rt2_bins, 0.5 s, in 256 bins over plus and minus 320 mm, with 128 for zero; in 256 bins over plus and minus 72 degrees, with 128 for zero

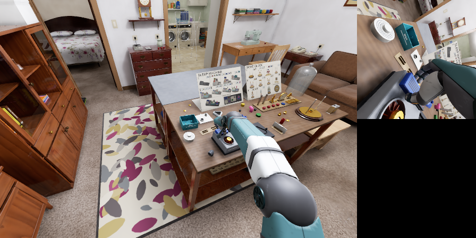R 474 651 87, 40 -2 -92, 7 100 1, 41, tips 16 17 124, 21 73 125, 4 73 126. Base. Head 63 40. Camera -21 249 667, 35 68 -64, 89 -45 0

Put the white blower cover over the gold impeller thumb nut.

0 128 128 128 128 128 128 117 128 127 128 128 130 128 128 130 128 128 128 128 128 128
